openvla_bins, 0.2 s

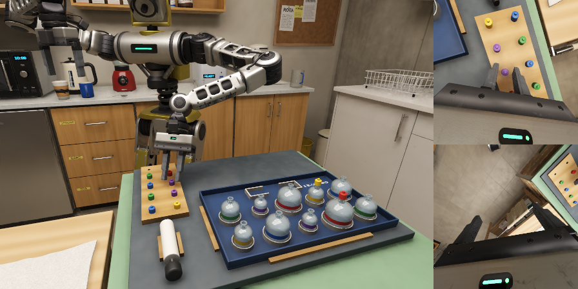R -459 -221 728, 0 92 38, 94 13 -31, 110. L -129 91 679, -11 99 -12, -97 -9 21, 30. Base. Camera 1207, 0 -92 -38

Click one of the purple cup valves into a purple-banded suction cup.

128 128 128 128 128 128 255 128 133 130 128 128 128 70 128 128 128
